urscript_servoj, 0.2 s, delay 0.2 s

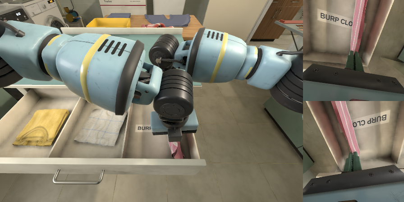R joints 129 14 -94 81 -93 92 -114, 582 -62 780, 6 -13 -99, -1 99 -13, 2. L joints 142 6 -105 107 95 -67 100, 418 -68 781, 8 -13 -99, -1 -99 13, 2. Torso joints 251. Base. Head 0 48. Camera 239 0 1149, 67 0 -74, 0 -100 0
servoj([2.2545, 0.2483, -1.6456, 1.4122, -1.6201, 1.6085, -1.9945]) # right
rq_move(250) # right
servoj([2.4787, 0.0976, -1.8283, 1.8757, 1.6618, -1.1612, 1.7504]) # left
rq_move(249) # left
set_torso([0.251])
set_base([0.000, 0.000, 0.0000])
set_head([0.0005, 0.8390])

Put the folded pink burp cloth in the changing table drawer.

servoj([2.2224, 0.1289, -1.6834, 1.3098, -1.6622, 1.6035, -1.9660]) # right
rq_move(255) # right
servoj([2.4294, 0.2151, -1.8738, 1.9835, 1.5737, -1.0875, 1.7580]) # left
rq_move(255) # left
